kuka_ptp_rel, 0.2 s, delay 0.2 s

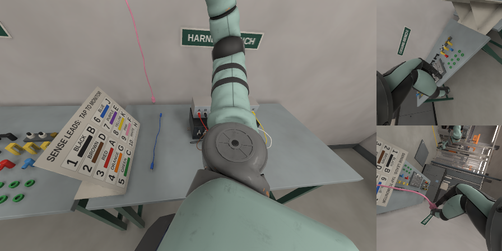R joints 92 89 -17 88 142 -110 -24, 418 -358 632, 80 -16 -58, 20 98 -1, 1, tips 13 28 104, 13 48 105, 6 37 53. L joints 68 89 -38 104 121 -82 10, 497 331 351, 18 18 -97, -72 70 -1, 15, tips 13 -20 104, 13 -59 105, 5 -36 62. Torso joints 296. Base. Head -61 42. Camera 71 -74 579, 31 -65 -69, -87 -48 7

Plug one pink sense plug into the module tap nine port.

R: PTP_REL {A1 -0.69, A2 1.04, A3 0.69, A4 0.30, A5 0.81, A6 0.19, A7 -0.27}
R: GRIP(0.0)
L: PTP_REL {A1 0.16, A2 0.59, A3 0.17, A4 1.11, A5 0.06, A6 0.02, A7 0.79}
L: GRIP(15.2)
SET_base({forward -9.1, left -8.4, turn_left -0.32})
